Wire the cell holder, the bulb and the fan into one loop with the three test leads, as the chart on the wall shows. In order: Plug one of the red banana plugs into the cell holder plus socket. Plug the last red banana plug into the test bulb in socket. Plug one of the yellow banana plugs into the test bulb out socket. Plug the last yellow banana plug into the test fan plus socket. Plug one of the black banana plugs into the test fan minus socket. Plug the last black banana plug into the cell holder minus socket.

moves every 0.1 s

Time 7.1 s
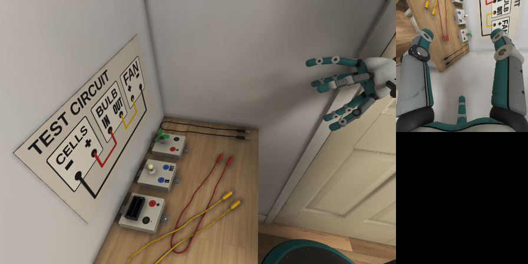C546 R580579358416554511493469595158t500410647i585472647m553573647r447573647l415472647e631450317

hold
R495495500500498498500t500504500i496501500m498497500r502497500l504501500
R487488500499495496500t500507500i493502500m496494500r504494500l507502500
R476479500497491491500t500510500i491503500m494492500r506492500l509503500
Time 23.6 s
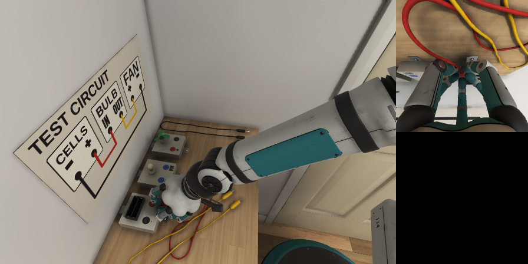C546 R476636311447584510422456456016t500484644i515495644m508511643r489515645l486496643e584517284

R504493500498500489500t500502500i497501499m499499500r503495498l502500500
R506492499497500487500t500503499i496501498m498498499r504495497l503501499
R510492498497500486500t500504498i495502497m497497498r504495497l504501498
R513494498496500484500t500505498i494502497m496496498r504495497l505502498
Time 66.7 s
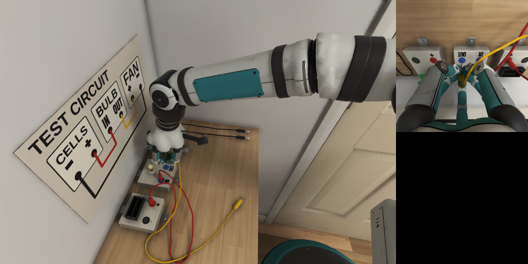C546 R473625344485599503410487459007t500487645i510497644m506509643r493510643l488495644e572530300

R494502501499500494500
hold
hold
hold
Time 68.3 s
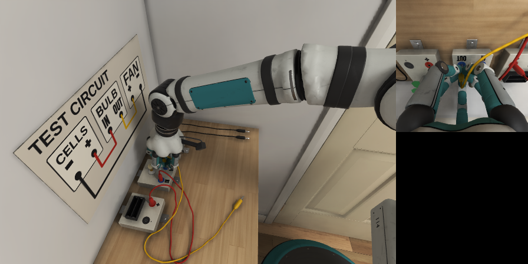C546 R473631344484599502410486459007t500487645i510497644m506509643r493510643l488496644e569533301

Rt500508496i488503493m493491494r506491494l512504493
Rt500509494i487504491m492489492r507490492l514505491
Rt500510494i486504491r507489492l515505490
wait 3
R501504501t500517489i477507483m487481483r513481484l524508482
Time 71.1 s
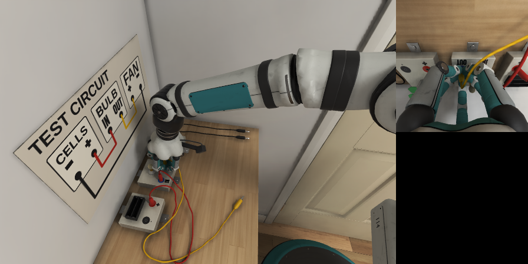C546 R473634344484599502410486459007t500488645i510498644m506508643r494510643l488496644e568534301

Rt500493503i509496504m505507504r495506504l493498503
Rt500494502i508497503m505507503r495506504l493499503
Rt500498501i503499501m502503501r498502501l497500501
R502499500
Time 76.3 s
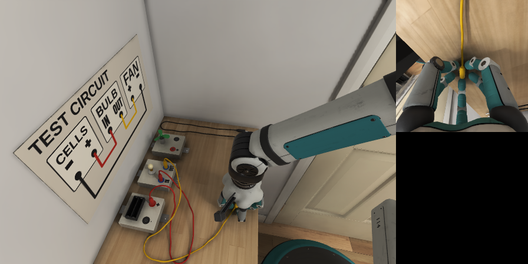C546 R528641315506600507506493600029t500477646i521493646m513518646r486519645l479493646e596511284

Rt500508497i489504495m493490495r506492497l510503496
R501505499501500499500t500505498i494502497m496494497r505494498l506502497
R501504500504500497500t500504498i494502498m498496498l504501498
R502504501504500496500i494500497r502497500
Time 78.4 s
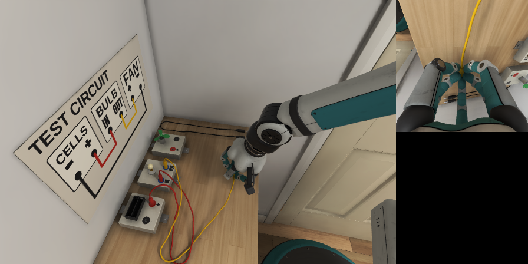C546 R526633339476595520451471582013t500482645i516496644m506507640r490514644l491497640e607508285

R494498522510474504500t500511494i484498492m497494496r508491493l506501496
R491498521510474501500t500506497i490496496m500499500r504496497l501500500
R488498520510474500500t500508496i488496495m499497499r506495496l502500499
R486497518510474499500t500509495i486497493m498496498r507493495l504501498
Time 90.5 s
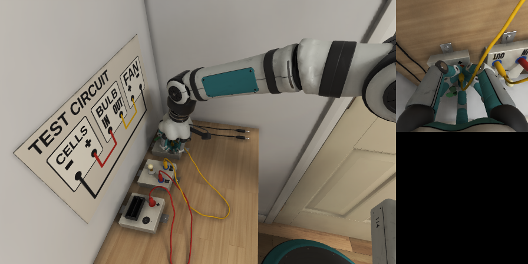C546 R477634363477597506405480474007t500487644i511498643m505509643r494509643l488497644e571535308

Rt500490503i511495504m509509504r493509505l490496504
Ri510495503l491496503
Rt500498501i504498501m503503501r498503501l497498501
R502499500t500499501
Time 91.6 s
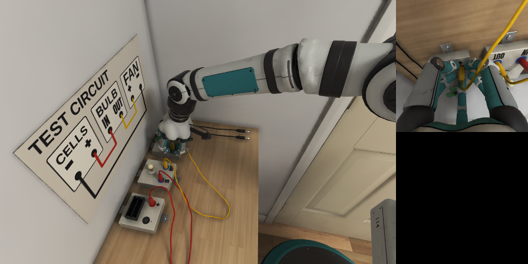C546 R477633363477597506405480474028t500477647i521493646m513517646r487518646l479493646e571535308

R503485500501496500500t500498500i502499500m501502500r499502500l498499500
R503480500501492499500i503499500m502502500r498502500l498499500
R503474500501489498500
R504472499500488497500
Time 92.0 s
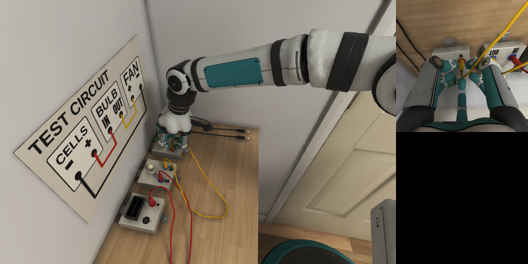C546 R478625362478597505408481465033t500475647i523492646m514520646r486520646l477492646e573532307

R504471500500492498500
R505471501500499499500
R516475504500508502500
R528482507501516506500
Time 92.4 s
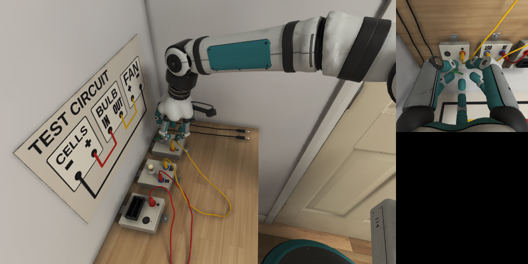C546 R481614363479598505409482463034t500475647i524492646m515520646r485520646l477492646e577528306

R531489508501522509500
R527495506501525511500
R523500506500527512500
R522501505500527513500
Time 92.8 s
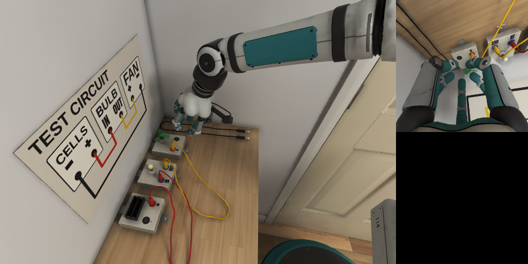C546 R492611367467593515405468496034t500475647i524492646m515520646r485520646l477492646e589518300

R521501505500526513500
R520501504499525514500
R519501504497525514500
R519502504496525514500
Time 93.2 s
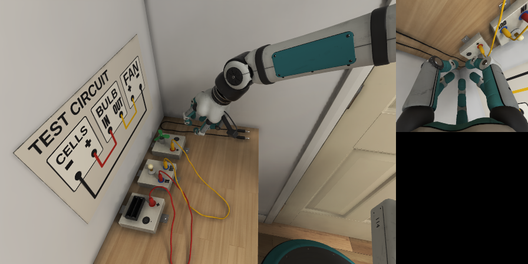C546 R500612369457586528419450532034t500475647i524492646m515520646r485520646l477492646e598513295

R518502505494525514500
R518502505493525513500
R518502505491525511500
R518503504489525510500
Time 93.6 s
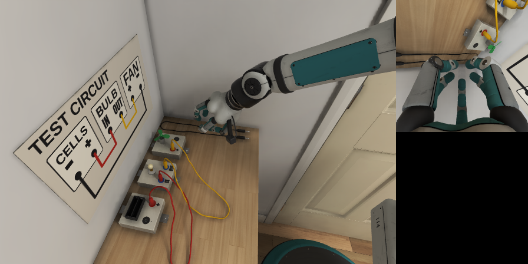C546 R507613371454581536448442563034t500475647i524492646m515520646r485520646l477492646e603511293

R517502505487525510500
R517503504487525510500
R517503504488525510500
R517503505488525509500
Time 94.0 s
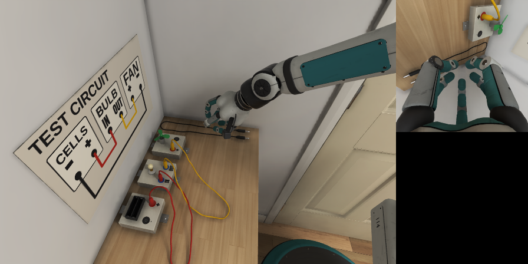C546 R514615373455581537484452586034t500475647i524492646m515520646r485520646l477492646e606510292

R517503505486525507500
R516504505485524505500
R516503505484524502500
R516503505484524499500
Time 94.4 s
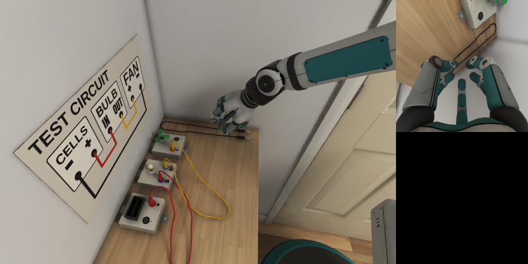C546 R520617376462586534520472594034t500475647i524492646m515520646r485520646l477492646e606510293

R515504505484524496500
R515504505484524495500
R515504505484524494500
R515505505484524492500
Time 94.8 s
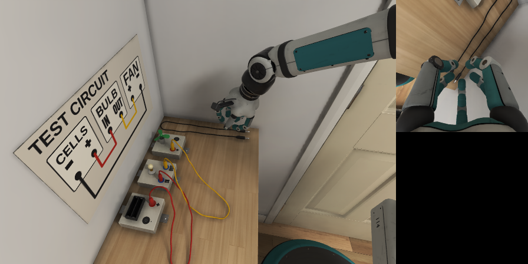C546 R527619378479595523552491585034t500475647i524492646m515520646r485520646l477492646e603512298

R515506506486524491500
R516508506487525491500
R518510506488525490500
R518513506489524490500
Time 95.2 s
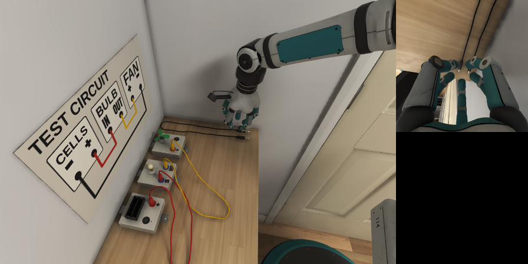C546 R534623380499600507578496562034t500475647i524492646m515520646r485520646l477492646e597517307

R515521505493519492500
R512527503496513495500
R507525501498507497500
R503519500
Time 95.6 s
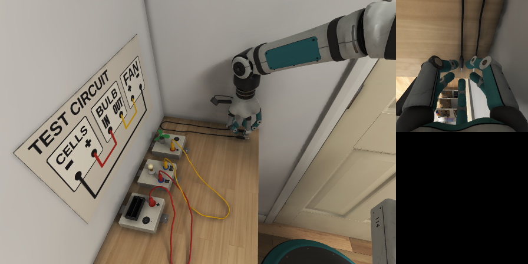C546 R539633381508600499589493545034t500475647i524492646m515520646r485520646l477492646e593523314

R500510499
R500503499
hold
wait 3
R500499499
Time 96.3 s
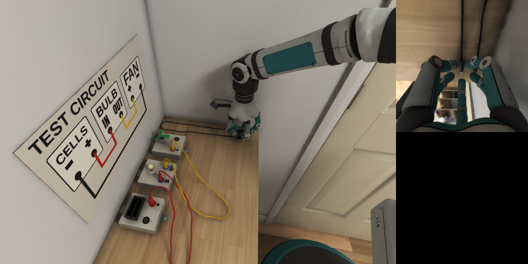C546 R539636381509600499589493545034t500475647i524492646m515520646r485520646l477492646e592524314

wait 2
R501499499
hold
R501500499
R502506499
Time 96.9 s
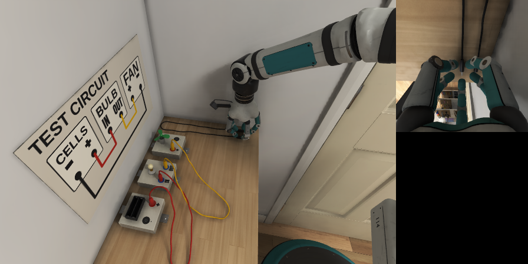C546 R539636381509600499589493545034t500475647i524492646m515520646r485520646l477492646e592524314

R503513498500501500500
R502514498
R501510499
R501507500
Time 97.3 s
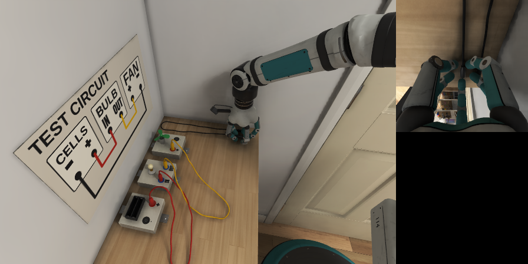C546 R539641381509600499590493544034t500475647i524492646m515520646r485520646l477492646e591525316

R501505500
hold
Rt500502500i498501500m498499500r502499501l502501500
Rt500503499i497501499m498497499r502499500l503502499
Rt500506498i492503497m495493497r505495498l508503497
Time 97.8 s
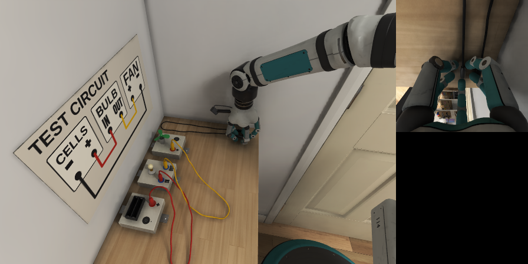C546 R540641381509600499590492544032t500476646i523492646m514519646r485520646l478493646e590525316

Rt500507497i490503495m494492495r506492496l510503495
R500504500499500499500t500505498i493502497m496495497r505494497l507502497
R501505499499500496500i495502497m497497498r505494497l504501498
R501504499499500495500t500504498i494502497m498498499r504495498l502501499
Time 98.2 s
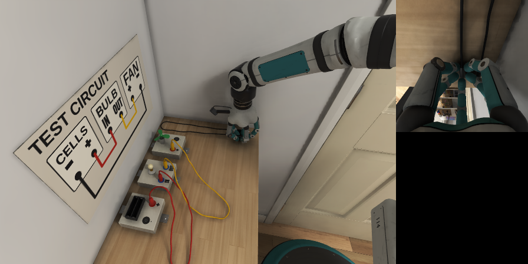C546 R540642381512599498589490544021t500481644i518495644m509512642r488517643l486495642e589527317

Ri494501498
Rt500503499r502496499
R502504499500500500500
hold
hold
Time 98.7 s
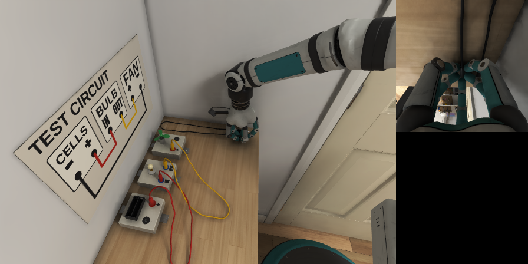C546 R539642381515599498589488544018t500482644i518495644m508511642r488517644l487496642e588527317

R503502500t500506497i489501494m497495497r506491496l505502497
R502498499t500509495i485503491m495492494r508488493l509503494
R501489499t500510495i485503491r508488493l509503495
R499479498500498501500t500511495i485502492m495494496r507491495
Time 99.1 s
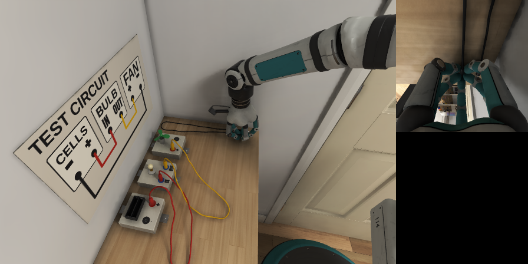C546 R539639380515599498589488544013t500483644i516497643m506508640r489513643l491498640e589527316

R494478494502490504500t500509495m495494496l507501497
R489484490504481508500i485499493l507501496
R487491489506477509500r508491493
R488495490507476510500i485498493
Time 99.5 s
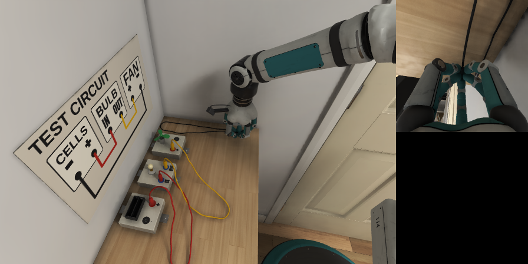C546 R534633377504600507575493566013t500484644i516497643m506508640r489513644l491498640e593521310

R489498490508475510500
R490498491509475509500
R490499492509476508500
R491499492510476508500i485497492r509492493l508501495
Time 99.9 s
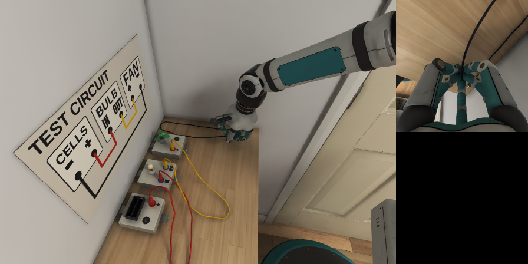C546 R529633374486598517547491588013t500483644i516497643m506508640r489513644l491497640e597516303

R491499493511476507500
R491499493512476506500
R491499494512476504500
R491499495512476503500i485496492m496494496
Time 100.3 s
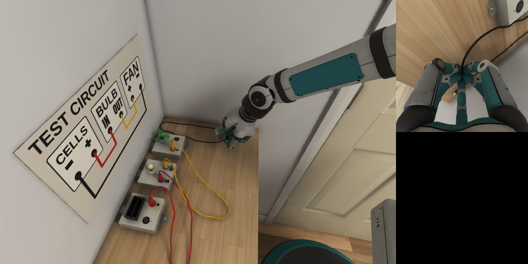C546 R524633371471592526514477596013t500483644i516497643m506508640r489513644l491497640e600513299

R490499495511475501500
R489498496511475499500
R489498496511475497500
R489498497510475495500i484496492r508493494
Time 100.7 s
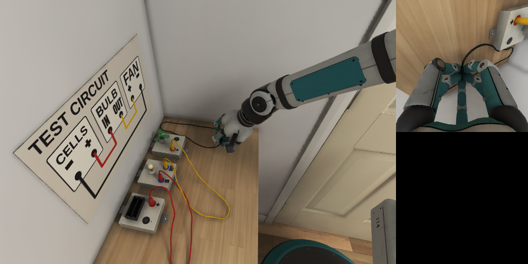C546 R519633369463588528478462590013t500483644i516496644m506507640r490513644l491497640e601513298

R489497498510475495500
R489497498510475495500
R489497498511475495500
R489497499511475495500
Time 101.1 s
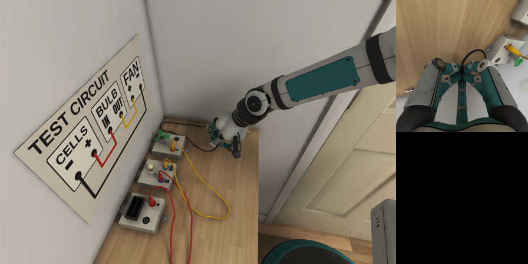C546 R514631368459587528445452569013t500483644i516496644m506507640r490513644l492497640e599513298

R488497500510475495500
R488496501510475495500
R488496502509475495500t501510494i484495492m496496496r506493495l508501495
R488496502508475495500
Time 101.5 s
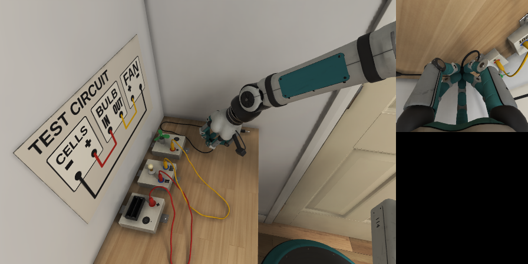C546 R508630369456587524422450537012t500483644i516495644m506507640r490513644l492497640e597514299

R488496503508474495500
R487495503508474495500
R486496503508474496500
R485497503508474496500t501511494m497496498
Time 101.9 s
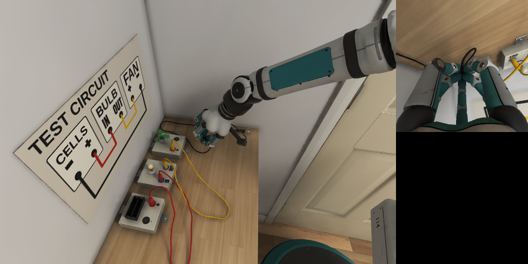C546 R502629370454587517411454498012t500482644i516495644m506507640r490513644l492497640e594517302

R484498503508474497500
R482499503508474497500t501511494i483495491r505493495
R481502504507477498500
R480505504506482499500
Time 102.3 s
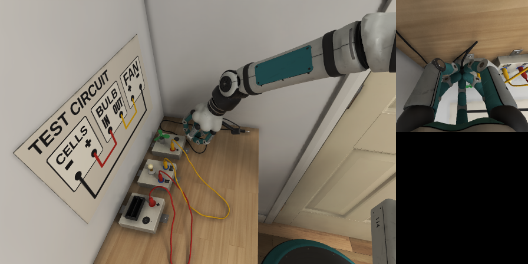C546 R494630371453588510417460462012t500482644i516495644m506507640r490513644l492496640e589521307

R482507504504490499500
R486507503
R493504502
Rt501512493m498497497r504493495
